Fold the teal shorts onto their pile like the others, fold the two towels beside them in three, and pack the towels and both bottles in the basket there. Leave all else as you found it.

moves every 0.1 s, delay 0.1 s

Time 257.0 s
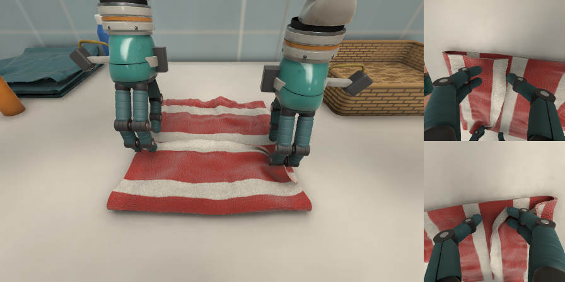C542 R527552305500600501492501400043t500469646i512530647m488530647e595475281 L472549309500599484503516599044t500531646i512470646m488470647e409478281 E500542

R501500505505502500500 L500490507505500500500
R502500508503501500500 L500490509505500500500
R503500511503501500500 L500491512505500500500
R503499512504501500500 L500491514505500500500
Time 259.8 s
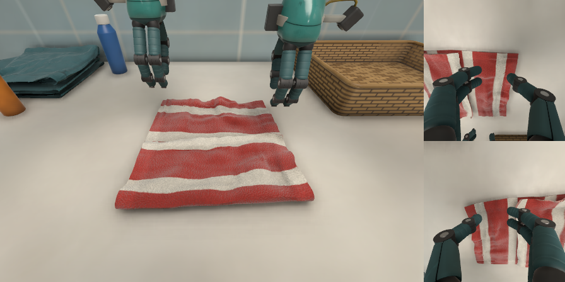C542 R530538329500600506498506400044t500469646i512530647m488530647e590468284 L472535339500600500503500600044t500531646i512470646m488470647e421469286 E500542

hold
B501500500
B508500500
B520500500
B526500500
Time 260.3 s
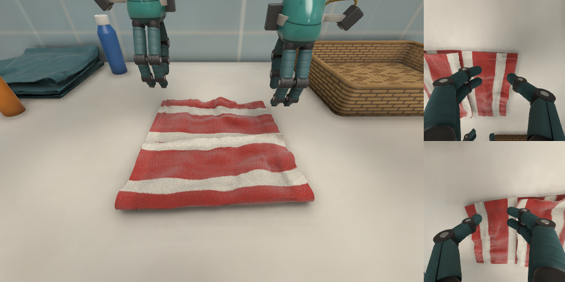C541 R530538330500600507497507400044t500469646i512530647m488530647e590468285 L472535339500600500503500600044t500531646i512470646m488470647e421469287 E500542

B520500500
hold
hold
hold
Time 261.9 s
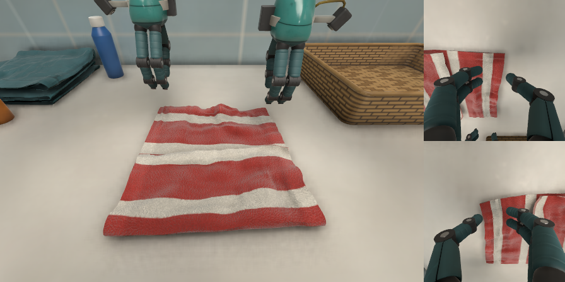C541 R527540333500600505498505400040t500471645i512528647m488528647e585469286 L472537341500600500503500600039t500529645i512472646m488472647e422470287 E500542

R492511514498498500500t500509498i500493499m500493499 L500516504t500491498i500506499m500507499
R494512509t500501500i500499500m500499500 L500516503t500498500i500501500m500502500
R496513504499499499500t500505499i500495499m500496499 L501517502t500494499i500505499m500505499
R498515502t500497502i500501501m500500501 L500519501t500503502i500500501m500499501
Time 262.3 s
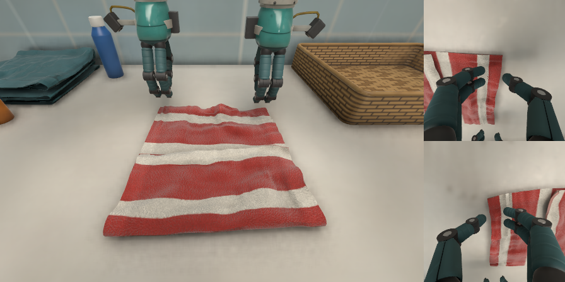C542 R523545339500600501501501400030t500477644i512523646m488524646e575474288 L472545343500600500503500600029t500522644i512476646m488477646e426475287 E500542

R498517501t500498501m500500501 L500519500t500503501
R499515501 L500516500
R499510500 L500512500i500499500
R500505500
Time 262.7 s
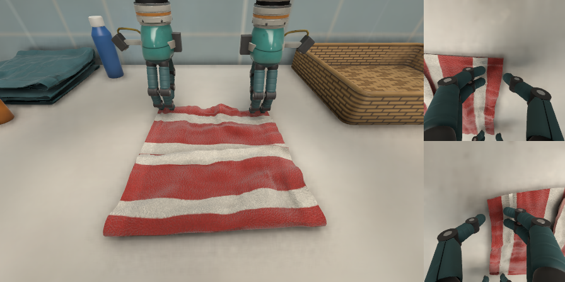C542 R523551340500600500501500400031t500475645i512524647m488524647e573477288 L473552343500600500503500600031t500525645i512476647m488476647e427478286 E500542

L500502500
hold
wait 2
R500501500 L500501500
R500502500 L500502500
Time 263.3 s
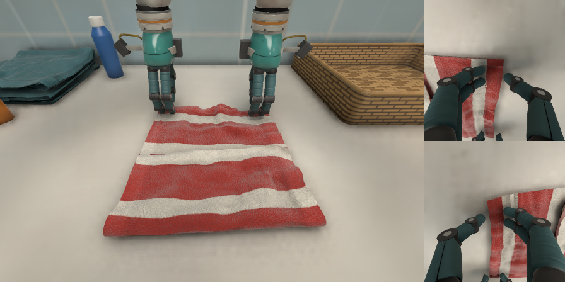C542 R522552340500600500501500400032t500475645i512524647m488524647e573478288 L473554343500600500503500600032t500525645i512476646m488476647e427479286 E500542

R500503500 L500503500
R500503500 L500503500
R500503500 L500503500
R500503500 L500503500
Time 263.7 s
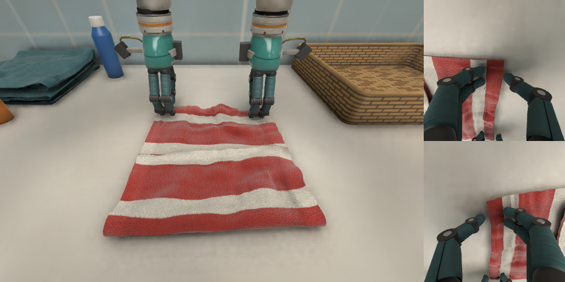C542 R523554340500600500501500400032t500475645i512524647m488524647e573478288 L472555343500600500503500600032t500525645i512476646m488476647e428480286 E500542

R500503500 L500503500
R500503500 L500503500
R500503500 L500503500
R500503500 L500503500
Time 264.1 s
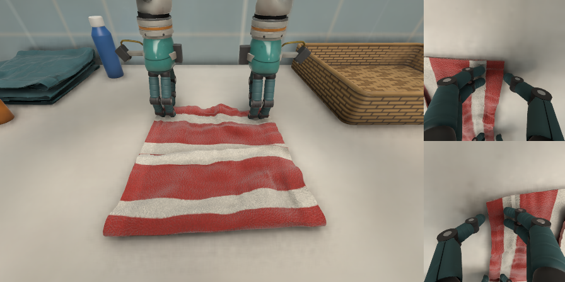C542 R523555340500600500501500400032t500475645i512524647m488524647e572479288 L472556343500600500503500600032t500525645i512476646m488476647e428480286 E500542

R500503500 L500503500
R500503500 L500503500
R500503500 L500504500
R500503500
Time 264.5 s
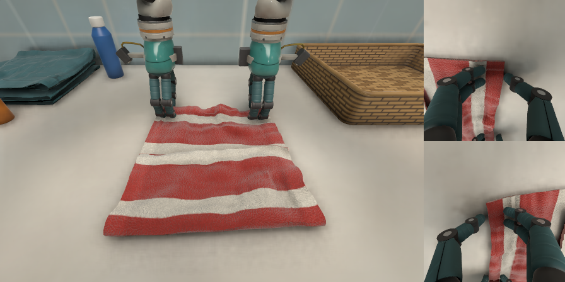C541 R523556340500600500501500400032t500475645i512524647m488524647e572479288 L472557343500600500503500600032t500525645i512476646m488476647e428481286 E500542

hold
Ri500501500m500501500 Lm500499500
Li500499501
hold
Lt500498500i500502501m500501501
Rt500504499i500498500m500498500 Lt500496499i500502500m500502500
Rt500502500m500498501 L500502501t500498500m500502501
Rt500504499i500497500m500498500 Lt500496499i500503500m500503500
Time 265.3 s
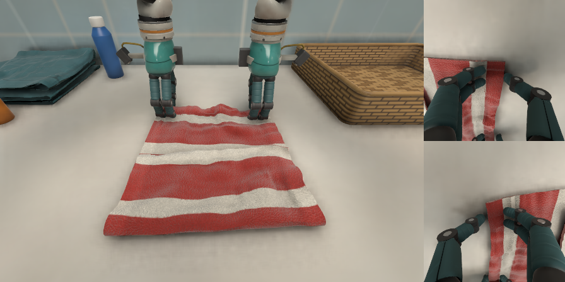C541 R523556340500600500501500400030t500476645i512523646m488523646e572480288 L472557343500600499503501600029t500524645i512477646m488477646e428481286 E500542

Rt500500501i500499501m500499501 Lt500493498i500506499m500505499
Rt500503499i500498500m500498500 Lt500493498i500506499m500505499
Rt500501500 Lt500493498i500506499m500506499
R500502501t500505498i500496499m500497499 Lt500492497i500507498m500507498
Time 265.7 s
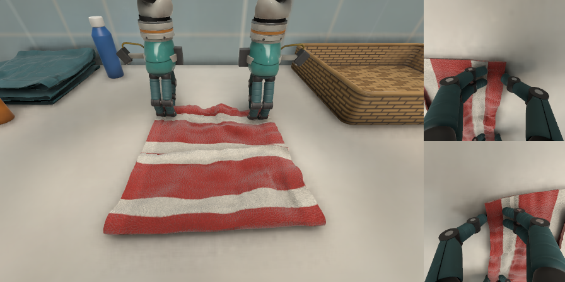C541 R522556340500600500501500400026t500479645i512521646m488522646e572480288 L472557343500600499503501600018t500517643i512482645m488481645e428481286 E500542

Rt500510497i500492498m500493498 Lt500495499i500506499m500505499
Rt500514495i500489497m500489497 Lt500498500i500503500
Rm500491498 L500502501t500502502i500500501m500500501
R500502500t500505499i500495499m500495500 Lt500503502m500499501
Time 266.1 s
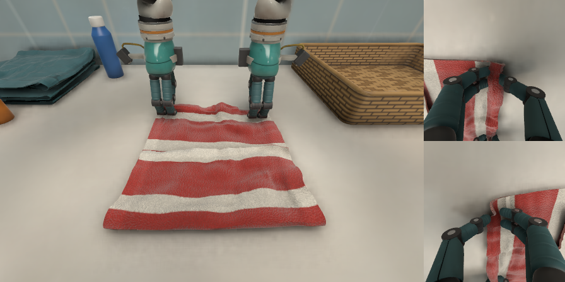C541 R522556340500600500501500400007t500490641i512514644m488514644e572480288 L472557343500600500503500600008t500511642i512487645m488486644e428481286 E500542

R500502500t500499502i500499501m500500501 Lt500503502i500499501m500498501
Rt500497503i500500501m500502502 L500503500m500498501
R500503501t500497502i500501501 Lt500502501i500499501
Rt500497502i500501501 Li500498501
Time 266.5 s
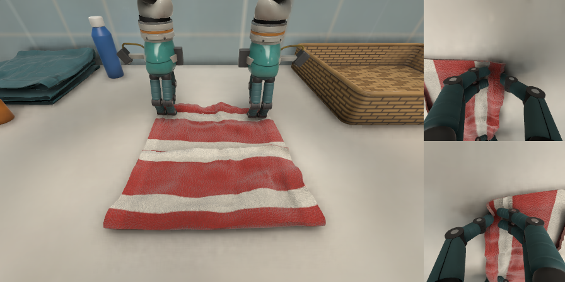C541 R522556340500600500501500400006t500490643i512512645m488512644e572480288 L472557343500600500503500600011t500514644i512486645m488486645e428481286 E500542

R500503500m500502501 L500504500
Rt500498501i500501501 Lt500502500
Rt500498501m500503502 Lm500498501
Rt500498501i500502501 Lt500501501m500498502
Rt500498501 L500503500t500500501i500499502m500499502
Rt500498501 Lt500496499i500500501m500500501
Ri500503502 L500503500t500490496i500505499m500505499
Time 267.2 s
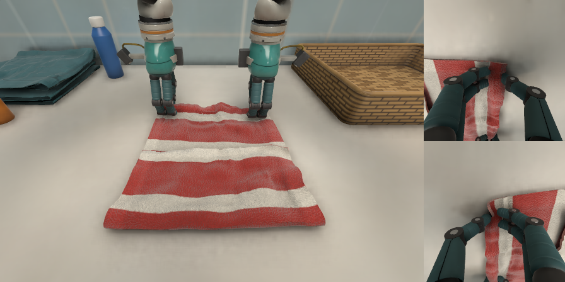C541 R522556340500600500501500400010t500485645i512512645m488512645e572480288 L472557343500600500503500600013t500516645i512486645m488486645e429481286 E500542

R500502500 L500503500t500488495i500507498m500506498
Rt500501500i500501502m500501502 Li500507498m500507498
Rt500505498i500499500m500500501 L499502501t500492497i500507498m500507498
Rt500510496i500496498m500496499
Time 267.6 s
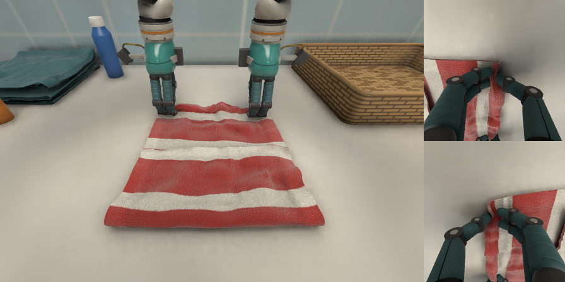C541 R522556340500600500501500400009t500486645i512512646m488512645e572480288 L473558343500600500503500600002t500509643i512490644m488489644e428481286 E500542

Rt500512495i500494497m500495498
Rt500510496i500494498m500494498 Lt500491496i500507498m500508498
Rt500514493i500489496m500491496 Lt500486493i500511496m500511496
Rt500515492i500487495m500489496 L499503501t500483491i500513494m500514494
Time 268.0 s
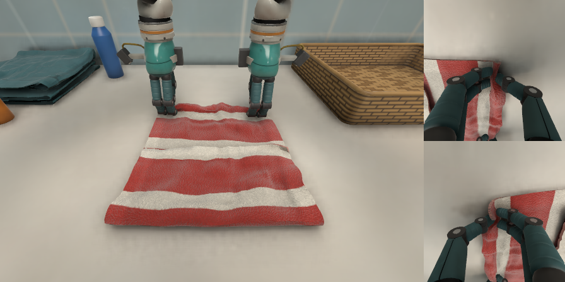C541 R522556340500600500501500400000t500493643i512510645m488509644e572480288 L473557343500600500503500600001t500509643i512491645m488489645e428481286 E500542

Rt500518490i500485494m500486494 Lt500481490i500515493m500516493
R500503500t500518490 L500503500
Ri500485494m500486494 Li500515493
Ri500485493 Lt500481489
R500504500t500518489m500485494 L500504500
hold
R500503501
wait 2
L500503500
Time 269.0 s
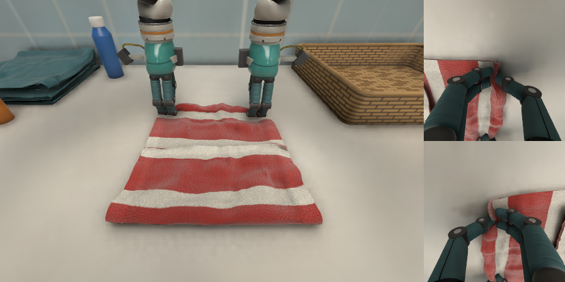C541 R522556340500600500501500400000t500494642i512509644m488508644e572480288 L473558343500600500503500600000t500508643i512491644m488490645e429481286 E500542

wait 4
R501500499 L499499499
R501496498 L499495497
R501490497i500485493 L499489495500499500500
R500485495500500501500 L500484493
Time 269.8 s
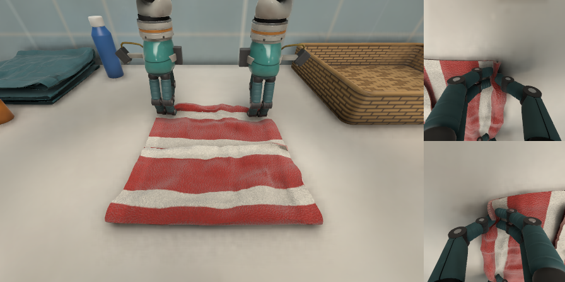C542 R523555339500600500501500400000t500494642i512509644m488508644e574478287 L472556342500600500503500600000t500508643i512491644m488490645e426479286 E500542

R501484493 L499483491
R501486492t500519489 L499485490500499500500
R501487492 L499486490
R501488491501500500500 L500487489501499500500
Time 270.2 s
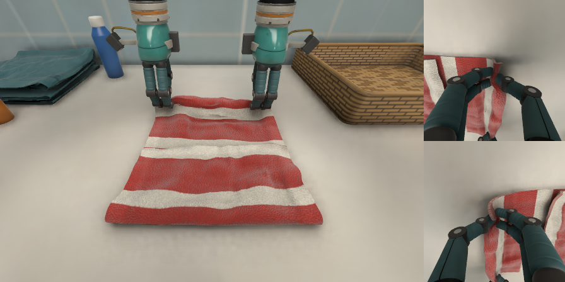C542 R523548336500600500501500400000t500494642i512509644m488508644e578475287 L472548338500600501501499600000t500508643i512491644m488490645e421475286 E500542

R501487489 L500488487502499500500
R501487488502500500500i500484493 L499487487
R501488487502500500500 L499488486501500500500i500515493
R501489487502500500500 L500489485502500500500
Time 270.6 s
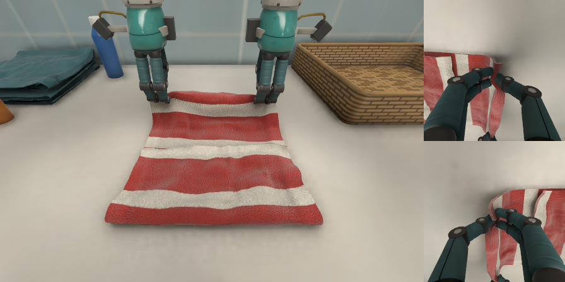C542 R523543332500600503501503400000t500494643i512509644m488508644e582473286 L472543334500600503500497600000t500508643i512491644m488490645e416473285 E500542

R500490486 L499489484502499500500
R501491486502500500500m500485493 L499490484502499500500
R501492485502500500500 L500492484502500500500
R501493485502500500500 L500494484502500500500
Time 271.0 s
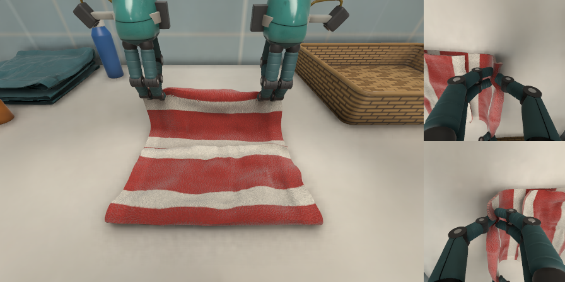C542 R524537325500600507501507400000t500494643i512508645m488508644e589469284 L472537326500600507499493600000t500508643i512492644m488490645e409469283 E500542

R501494484503500500500e511492496 L499494483502500500500
R501494483503500500500 L499494482503500500500
R501494483503500500500 L499495481503500500500
R500495482503500500500 L499496481503500500500
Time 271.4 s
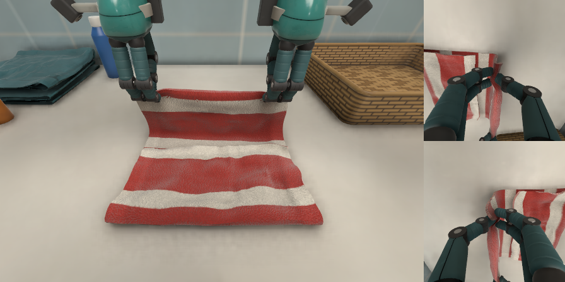C542 R525534318500599511501511401000t500494643i512508645m488508644e593466283 L472534319500599512499488599000t500508643i512492644m488490645e405468281 E500542

R500497482503500500500 L499497481503500500500
R500498482503500500500 L499498481503500500500
R501500482503500500500 L499500482503500500500
R501502483503500500500 L500502482503500500500
